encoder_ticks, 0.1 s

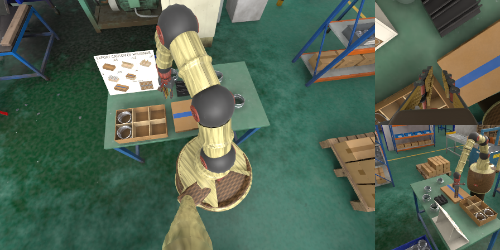R joints 13 27 33 91 2 30 45, 576 -118 141, -1 2 -100, -86 -51 0, 22. Torso joints 404. Base. Camera 25 154 1021, 30 -24 -92, -62 -78 0
2193,2356,2419,3081,2071,2388,2557,22,404,0,0,2048

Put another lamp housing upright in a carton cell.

2229,2417,2390,3002,2064,2432,2526,22,404,0,0,2048
